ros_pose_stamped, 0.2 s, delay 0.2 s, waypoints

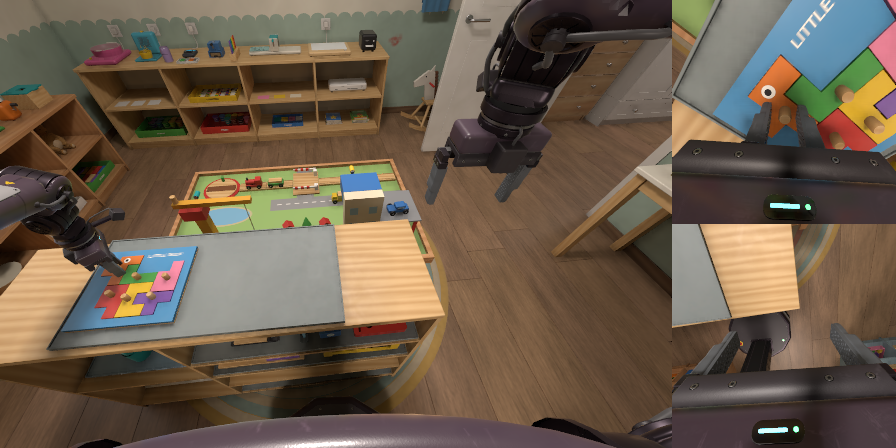R 425 -239 338, 0 0 -100, 0 -100 0, 110. L 501 566 38, 0 0 -100, -78 -63 0, 29. Base. Camera 122 -12 624, 65 -2 -76, -4 -100 -1
right_pose: {position: {x: 0.4248, y: -0.2387, z: 0.3381}, orientation: {x: -1.000, y: 0.000, z: 0.000, w: 0.000}}
right_gripper: {position: 0.1100}
left_pose: {position: {x: 0.5006, y: 0.5663, z: 0.0380}, orientation: {x: -0.902, y: 0.431, z: -0.001, w: 0.002}}
left_gripper: {position: 0.0291}
base: {forward: 0.0000, left: 0.0000, turn_left: 0.000}

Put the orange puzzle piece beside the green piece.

right_pose: {position: {x: 0.4248, y: -0.2385, z: 0.3383}, orientation: {x: -1.000, y: 0.000, z: 0.000, w: 0.000}}
left_pose: {position: {x: 0.4982, y: 0.5533, z: 0.0910}, orientation: {x: -0.902, y: 0.432, z: -0.001, w: 0.001}}
left_gripper: {position: 0.0693}
base: {forward: -0.0001, left: -0.0001, turn_left: -0.001}
